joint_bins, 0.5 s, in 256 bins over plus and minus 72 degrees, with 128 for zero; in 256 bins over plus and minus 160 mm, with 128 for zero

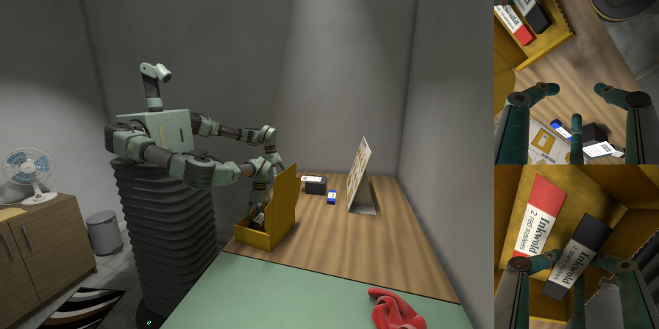R joints 74 6 -95 77 111 -97 -70, 480 29 51, -11 2 -99, -98 15 11, 39, tips 0 -34 147, 18 16 144, -18 16 144. L joints 61 44 -61 109 109 -121 90, 500 235 149, 14 -2 -99, -98 15 -14, 61, tips 0 39 146, 33 -19 147, -33 -19 146. Torso joints 406. Base. Camera 835 -792 561, -41 87 -28, 91 41 -7

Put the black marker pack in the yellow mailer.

126 127 126 125 125 132 125 72 128 115 132 134 135 130 122 135 131 128 128 128 128 128 128 128 109 128 128 128 128 128 128 128 128 128 128 128 128 128
